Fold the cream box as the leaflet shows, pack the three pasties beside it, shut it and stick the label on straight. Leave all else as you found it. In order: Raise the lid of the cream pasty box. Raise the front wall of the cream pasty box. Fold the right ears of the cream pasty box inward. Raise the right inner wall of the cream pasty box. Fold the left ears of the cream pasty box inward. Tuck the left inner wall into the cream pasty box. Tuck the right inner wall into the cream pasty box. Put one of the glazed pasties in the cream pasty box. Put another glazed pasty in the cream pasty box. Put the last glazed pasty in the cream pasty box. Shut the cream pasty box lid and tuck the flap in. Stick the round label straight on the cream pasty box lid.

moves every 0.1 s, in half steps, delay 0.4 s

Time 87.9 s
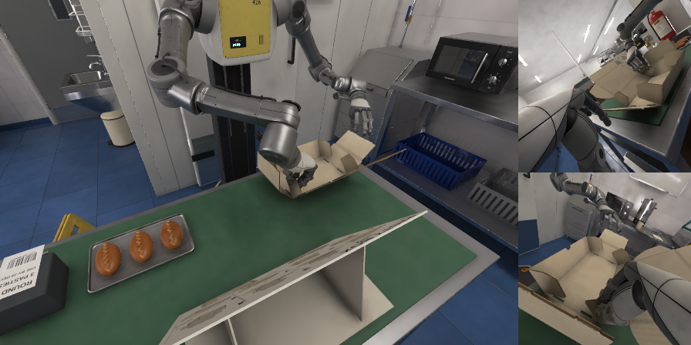C538 R523621391490598515587501550000t517543634i524557635m506556635r489555631e437550411 L595620464496587450508550586103t507523628i525429636m507378634r487379629e580593595

Rt501526489 Le571438503
Rt501526488 Le562444499
Rt501526488 Le552452495
R496498501t501526488 Le543458491
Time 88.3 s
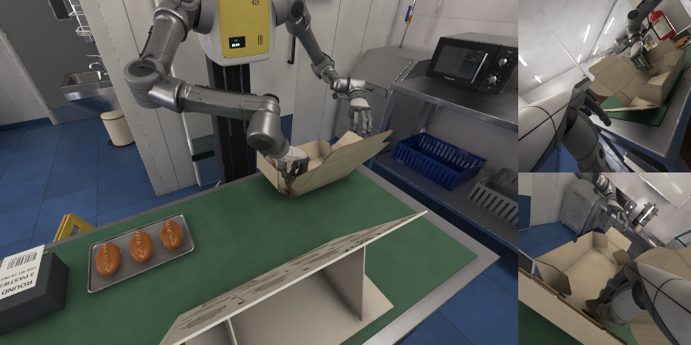C538 R521622394500600499587501549000t517543634i524557635m506556635r488554631e423550411 L595620464496587451508550587103t507523628i525429636m507378634r487379629e584590596

Rt500526488 Le536464489
Rt500526488 Le532468488
Rt500526488 Le528474487
Rt500526488 Le524478488
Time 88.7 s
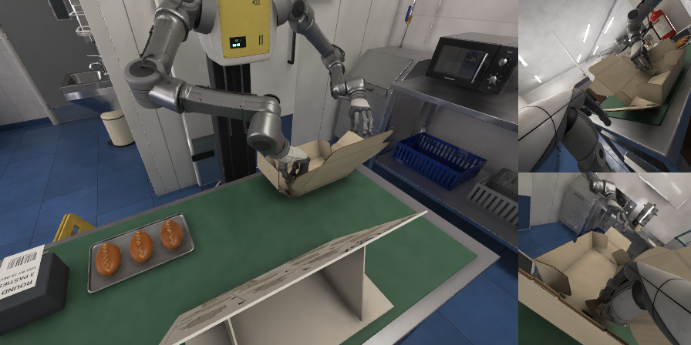C538 R521622394500600500587500549000t517543634i524557635m506556635r488554631e422551412 L595620464496587451508550587103t507523628i525429636m507378634r487379629e597578597

Rt500526488m500493497 Le521480486
R497500503495500497500t500525488 L488496495500498500500
R490504511481500490500t499525489 L462490479500488500500e500516475
R485510520469500485500t499525488 L435482463498478500500e482544463
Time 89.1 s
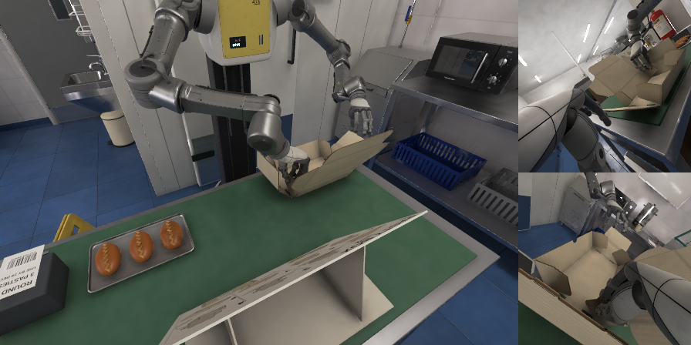C538 R521622394500600500587500549000t517543634i524557635m506556635r488554631e423551412 L595620464496587451508550586103t507523628i525429636m507378634r487379629e603572595

R482514525464500480500t499526488 L423476458498472500500e466564457
R486516524468498479500t499526488m500494497r500498499 L422478460498470499500m499502501e451578455
R491518521473498484500t499526489m500496498 L425484465498466499500i501497500m499507503e434588451
R495516514481500488500t499526489 L432484470495464497500i502497500m500502501e417592451
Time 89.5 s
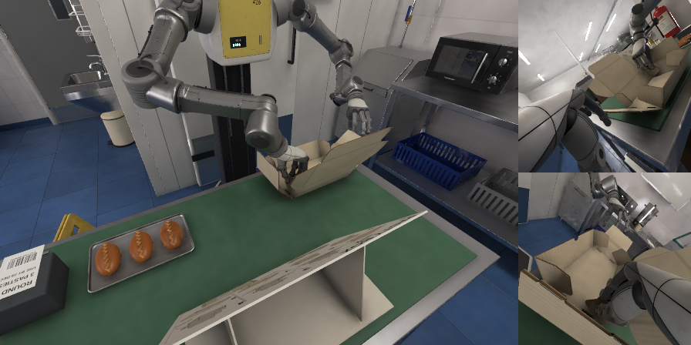C538 R520623395503600492587501549000t517543634i524557635m506556635r488554631e420551412 L591619461499587450503550587103t507523628i525430635m507377634r487379629e605571593

R498510509t499525489 L440488474491464498500e401592453
Rt499525489 L445496477491464496500i501500500m500498499e388586456
Rt499525489 L449502478488464495500i499502500e379578457
R500502500500498500500t498525489 L449504478488464493500i498504500e379566457
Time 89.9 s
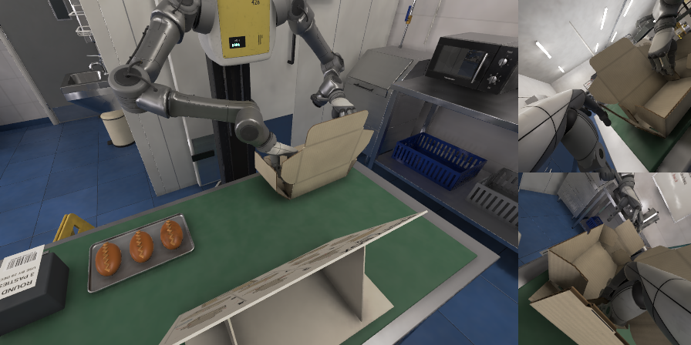C538 R518626398515595471587502549000t517543634i524558635m506555635r488552630e408556416 L577615453510585449483552584103t507523628i525429635m506380635r487379629e595586585

Rt498525489 L449506480487466491500i497505500
Rt498525489 L453508479487468491500i497505500
Rt498525489 L458510482487470491500i499503500
Rt498525489 L467508484489474490500i501500500
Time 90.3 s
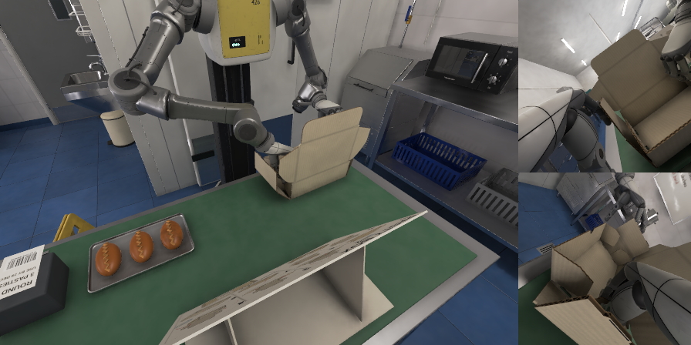C538 R518626398516594469587501549000t517543634i524558636m506555635r488552630e406558418 L566614448525581447465559573104t507523628i526428635m506378634r487379629e574603577

Rt498525489 L479504491494486493500i504497499
Rt498525489r500498499 Li506493499
Rt498525489 L498502500500500500500i506493499
Rt498525489 L500502500i505493500
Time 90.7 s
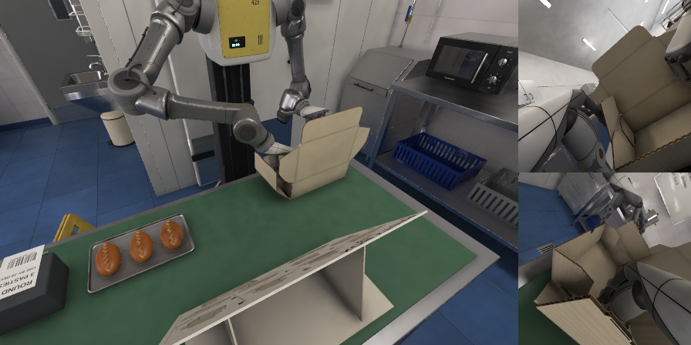C538 R518626398517593469587501549000t517543634i524558635m506555635r488552630e406558417 L558615444542574447454567558102t507523628i522433636m506378634r487379629e552612569

Rt498525489 Li502496501
Rt497525489 Lt501494503i498498502
Rt497525489 Lt502482506i497499501
Rt497525489 Lt503479505i496508500
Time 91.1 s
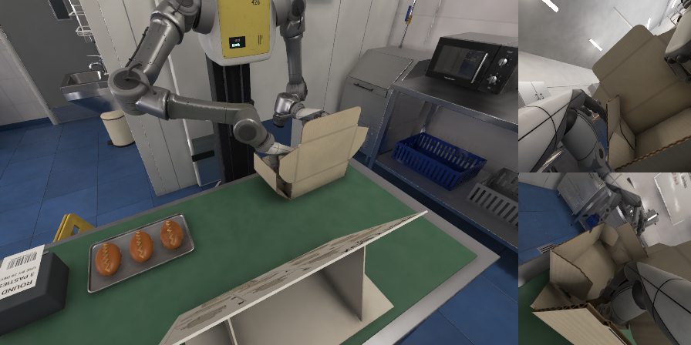C538 R518626398517593469587501549000t517543634i524558636m506555635r488551630e407558417 L557615443546572448453570554104t507523628i528426634m506378634r487379629e547613566

Rt497525489i498484493 Lt504476504i496510500
Rt497525489 Lt504477501
Rt497525489 Lt504477499i499512498
Rt497525489 Lt503485499i501513497
